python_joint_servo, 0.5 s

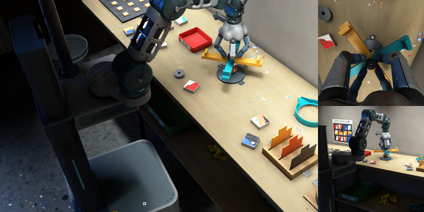R joints 63 -71 31 83 0 66 37, 573 -82 933, 1 0 -100, 88 -48 0, 40, tips 0 -30 157, 30 0 157, 0 30 157, -29 0 157. Torso joints 559. Base. Camera -104 -1188 1961, 21 67 -71, 92 -38 -9
arm.servo_j([1.098, -1.248, 0.536, 1.454, 0.000, 1.147, 0.651])
arm.gripper.move(0.040)
arm.move_thumb(0.000, -0.030, 0.157)
arm.move_index(0.030, 0.000, 0.157)
arm.move_middle(0.000, 0.030, 0.157)
arm.move_ring(-0.029, 0.000, 0.157)
torso.move(0.559)
base.move(0.000, 0.000, 0.000)

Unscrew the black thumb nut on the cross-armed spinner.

arm.servo_j([1.055, -1.204, 0.511, 1.491, 0.010, 1.138, 1.828])
arm.move_thumb(0.000, -0.029, 0.157)
arm.move_index(0.030, 0.000, 0.158)
arm.move_middle(0.000, 0.030, 0.158)
